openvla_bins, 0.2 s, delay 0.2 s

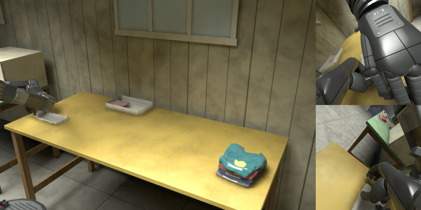R -891 57 2111, 15 88 45, -82 -15 56, 47, tips 15 16 125, 21 78 125, 4 78 125, -12 78 122, -28 80 109. L -813 45 2167, 12 97 21, -85 0 52, 0, tips 16 -37 124, 21 -51 126, 2 -49 125, -13 -47 122, -28 -49 109. Base. Camera 905, -2 -92 -39

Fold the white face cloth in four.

128 128 128 128 128 128 124 128 128 128 128 128 128 128 128 128 128 128 128 128 128 128 129 123 125 129 126 133 0 128 128 128 128 128 128 128 128 128 128 128 128 128 128 128 128 128 128
